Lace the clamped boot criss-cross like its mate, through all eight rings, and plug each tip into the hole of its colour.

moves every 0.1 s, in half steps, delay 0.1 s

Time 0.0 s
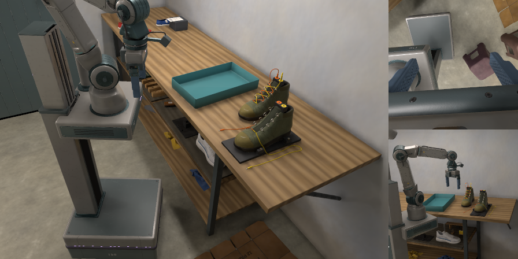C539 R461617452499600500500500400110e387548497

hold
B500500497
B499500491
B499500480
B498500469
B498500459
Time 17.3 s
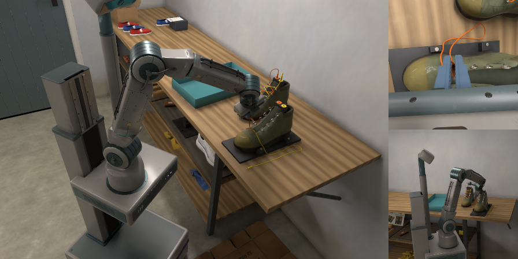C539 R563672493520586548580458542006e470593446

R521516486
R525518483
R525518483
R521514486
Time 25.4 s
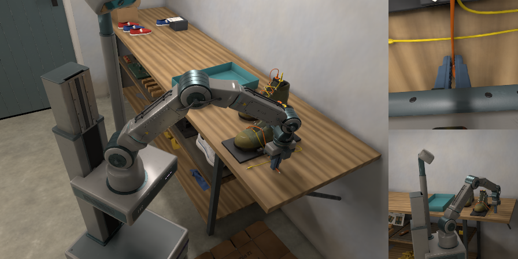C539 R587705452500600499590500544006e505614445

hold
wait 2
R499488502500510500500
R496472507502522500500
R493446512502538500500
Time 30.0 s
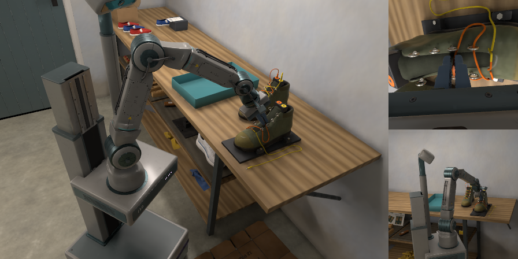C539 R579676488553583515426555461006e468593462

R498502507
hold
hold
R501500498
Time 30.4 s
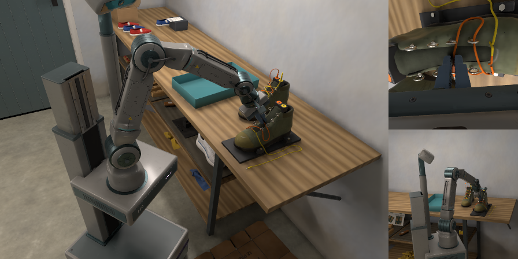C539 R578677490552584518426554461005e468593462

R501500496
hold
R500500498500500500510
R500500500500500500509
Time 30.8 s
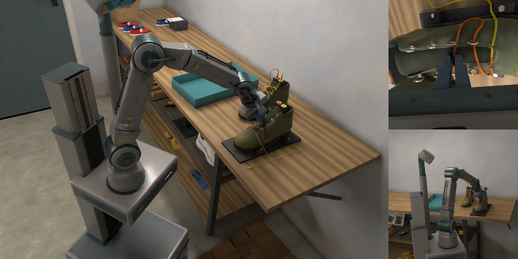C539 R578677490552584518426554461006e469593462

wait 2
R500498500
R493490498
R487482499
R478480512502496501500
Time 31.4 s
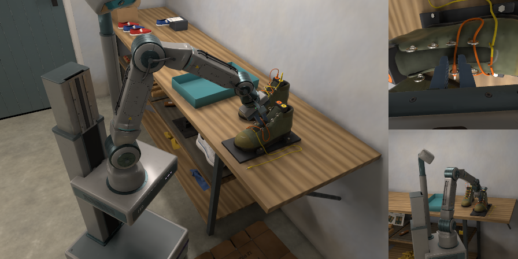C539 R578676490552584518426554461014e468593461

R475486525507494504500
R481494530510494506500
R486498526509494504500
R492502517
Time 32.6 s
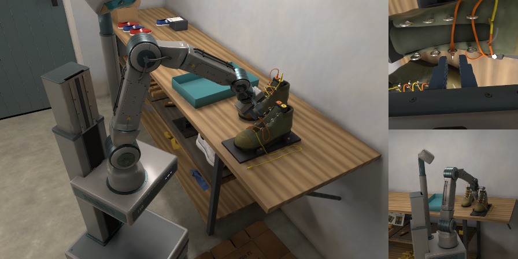C539 R573675496548584526426555461017e466592460

R507510502
R502506501
R500502500500500502483
R500500500
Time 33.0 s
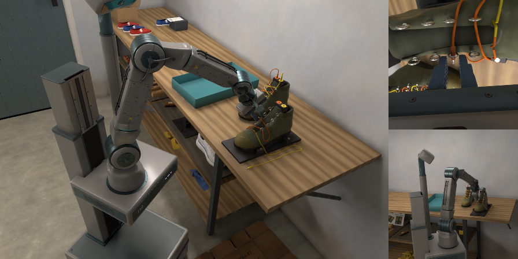C539 R575677497548584526426555461017e468593461

R500498500500500500500
R500500500
R500500500
R498500507
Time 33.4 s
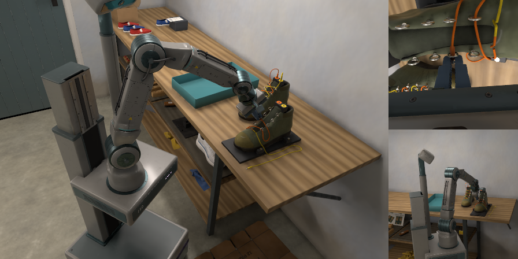C539 R575677497548584526426554461005e468593461

R491500515499500502500
R479500530492496508500
R463502540486488518500
R445510545474474529500
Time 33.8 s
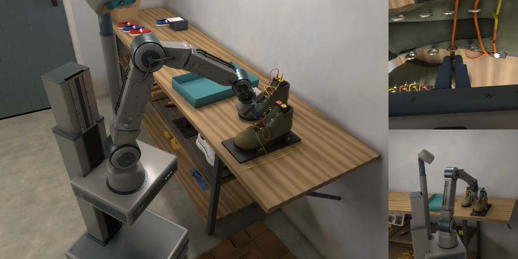C539 R573677500546586524425552459005e468593463

R429520537466460537500
R418538517463446534500
R408554496470434528500
R405564485475430523500
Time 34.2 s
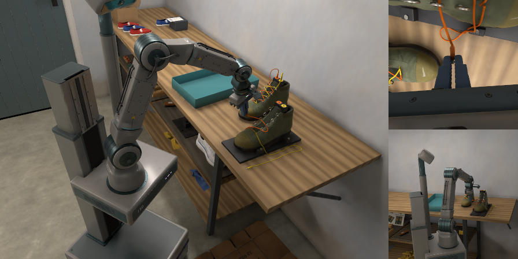C539 R559681507521597513431524431005e471594467

R411568483479432522500
R423568491484448517500
R441566494488464511500
R461556500495482505500
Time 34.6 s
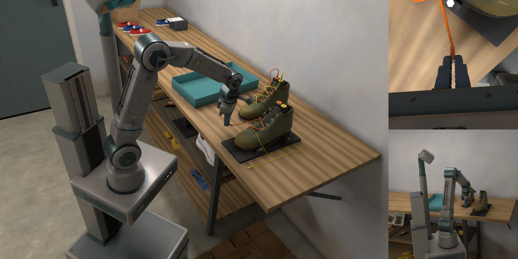C539 R542695504502600502467503406005e471594467

R478546502
R490530502
R496516501500500500513
R500506500
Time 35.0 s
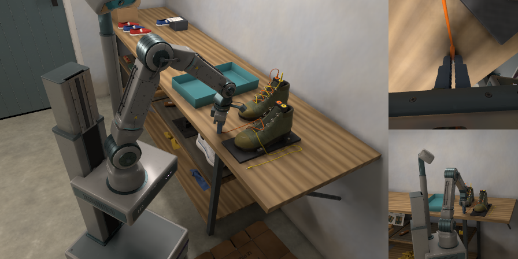C539 R536705504500600500475500403005e473595469

hold
hold
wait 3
R507502496
R515502494
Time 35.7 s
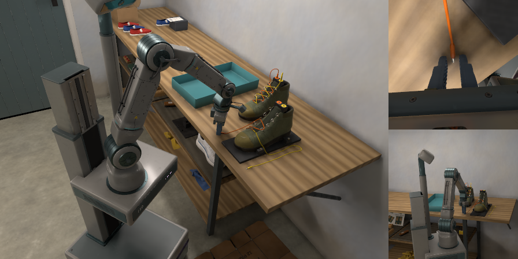C539 R536705504500600500475500403018e473596469

R533500492
R543498489
R537500491500498500500
R523502494
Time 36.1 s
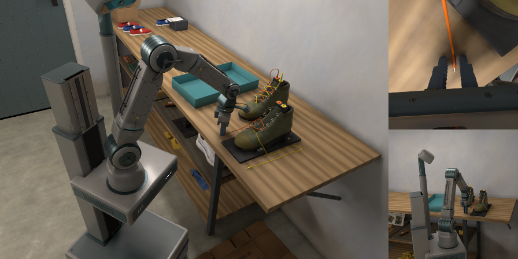C539 R541705503499600500475500403018e476597470

R512502497
R506502499
R502502500500500498482
hold
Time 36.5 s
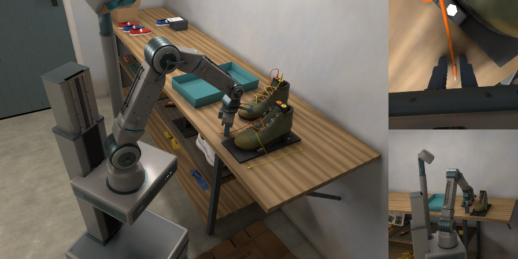C539 R544705502499600500476500403018e478598470

hold
R500502500
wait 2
R500484500500492500500
R502464500502482500500
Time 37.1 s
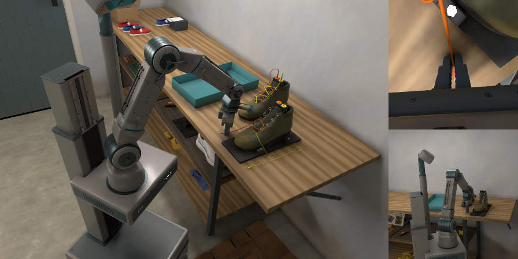C539 R544705502500600500476500403005e478598470

R507438502501466498500
R516420504500450494500
R531412507501434487500
R543412508501426481500
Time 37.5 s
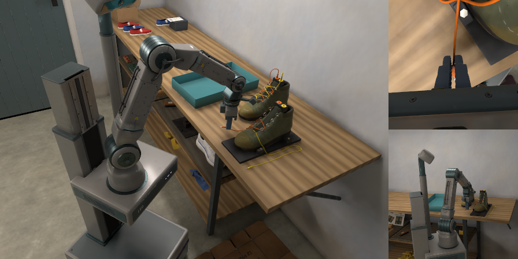C539 R546694503502600500498500400005e475596467

R550416510503422479500
R552418512503420479500
R550424510502418477500
R547432507502418475500
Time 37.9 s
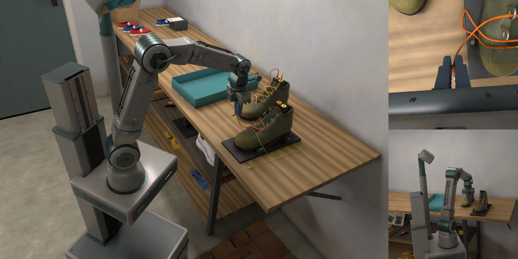C539 R555676505514599506551498414005e472594463

R539450500503422470500
R533468494501424465500
R526486487502426460500
R521498484504426458500
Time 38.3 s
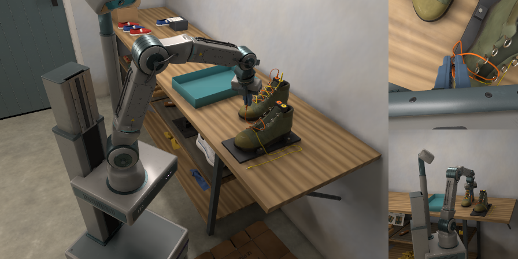C539 R564666505526595519587485454005e470593459

R520506481504428458500
R520506481503430456500
R520506481501432456500e497498480
R520506481502434458500
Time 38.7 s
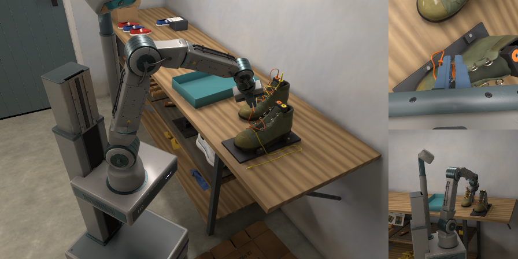C539 R568666502538584538591459500005e465591453

R522506480501442465500
R526508479501456473500
R530508480502472483500
R534510481
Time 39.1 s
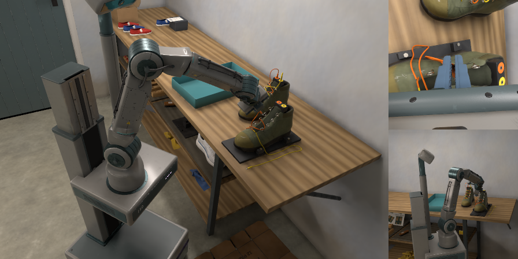C539 R573668498539574555572438533005e469592448

R531510482
R523508486
R513504493
hold
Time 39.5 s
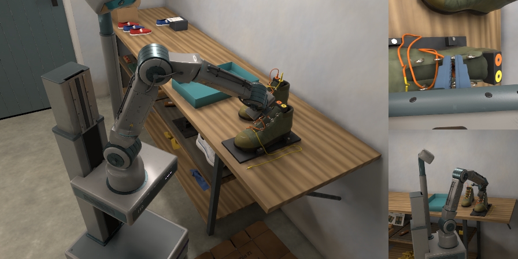C539 R579670494538572557568436536005e476595446

R500500500
hold
hold
R501502498498502499500
R503502497495504497500
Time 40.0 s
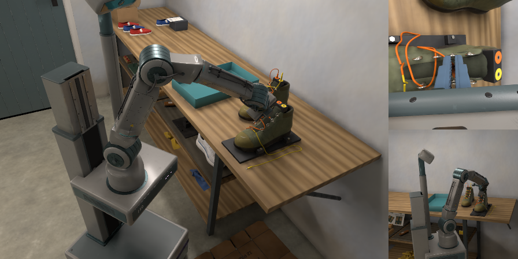C539 R579670494538573557568436536005e476595446

R507506496490508494500
R509508496486512493500
R510508491483516492500
R510506491485516491500
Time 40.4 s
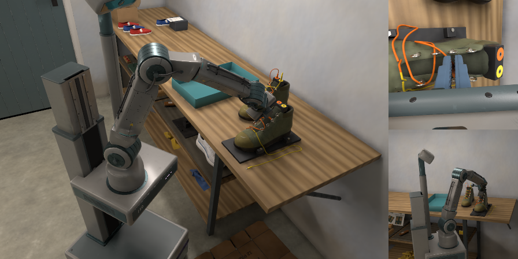C539 R581671493545575549568436536005e475594447

R509506487488512493500
R509506487491508496500
R508506490493506498500
R505504495
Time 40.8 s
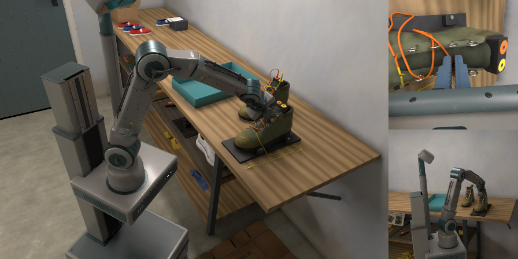C539 R583672490552576539568436536005e473594450

R503502495
hold
hold
R500502500
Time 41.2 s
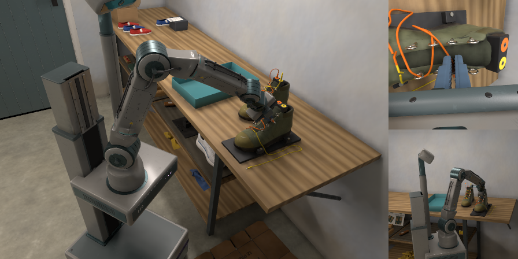C539 R584673490552576538568436536005e473594450

hold
hold
R500502500500500500510
R500502500500500500509
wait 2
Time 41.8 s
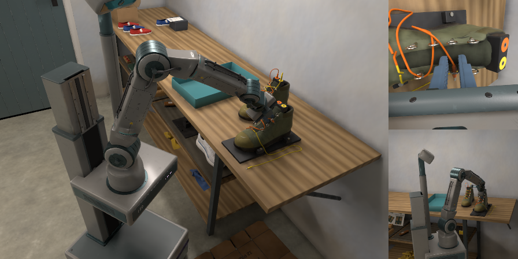C539 R584673490553576538567436536014e473594450

R498496499
R492488494
R490482486496502501500
R498482474491504504500
R509488469487506507500
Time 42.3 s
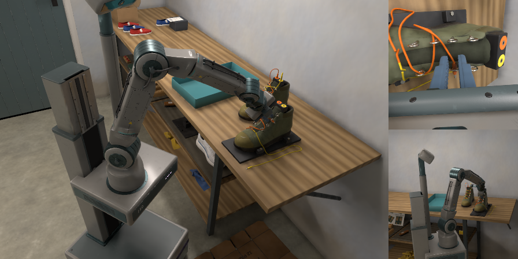C539 R582671488552577537568436536014e471593450

R517494469487508507500
R515498478489506505500
R508500490
hold
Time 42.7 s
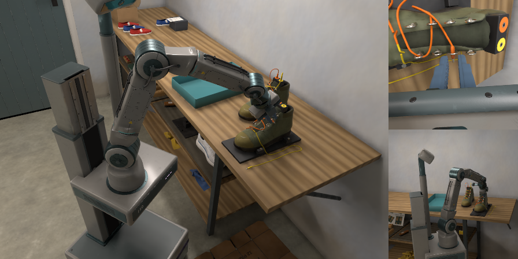C539 R585669482550582527572443539014e473594452

hold
hold
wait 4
R500502502500500500503
R503506503
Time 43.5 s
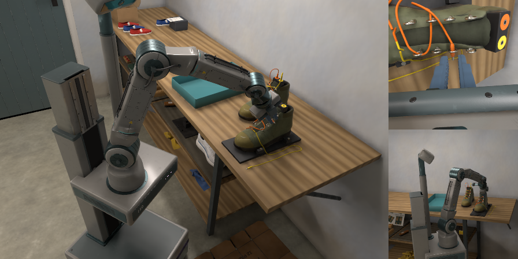C539 R585669482550582527572443539014e473594452

R507512504
R511516503
R509516504
R507512504500502500500
